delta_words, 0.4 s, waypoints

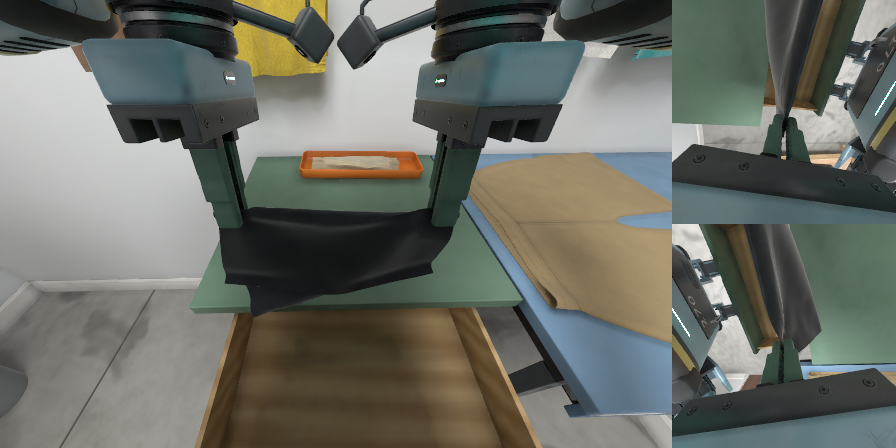R 103 144 164, 3 97 -24, -2 24 97, 3. L -100 143 161, 0 97 -24, -1 -24 -97, 7. Base. Head 0 45. Camera 1154, 0 71 71, 100 0 0

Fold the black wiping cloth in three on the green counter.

R down 20 away 50 tipaway 3 close 3 L down 20 away 50 tipaway 3 close 3 B500500500 E500499
